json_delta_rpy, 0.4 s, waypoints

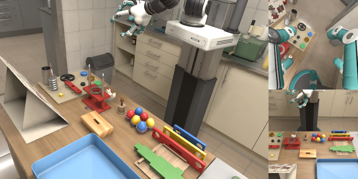R 537 17 435, 24 -79 -57, -95 -7 -29, 102, tips 0 -64 147, 54 -17 147, 33 45 147, -33 45 147, -54 -17 147. Base. Camera 1034 801 657, -51 -68 -52, -83 55 9

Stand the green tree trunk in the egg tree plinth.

{"arm": {"position": {"x": 32.0, "y": 143.3, "z": -22.1}, "rotation": {"roll": 17.0, "pitch": 3.7, "yaw": -3.0}, "grip": 0.68, "thumb": {"thumb_x": 0.0, "thumb_y": 1.7, "thumb_z": 0.0}, "index": {"index_x": 5.0, "index_y": -2.0, "index_z": 0.3}, "middle": {"middle_x": 2.9, "middle_y": 4.6, "middle_z": 0.3}, "ring": {"ring_x": -2.9, "ring_y": 4.6, "ring_z": 0.3}, "little": {"little_x": -5.0, "little_y": -2.0, "little_z": 0.3}}}
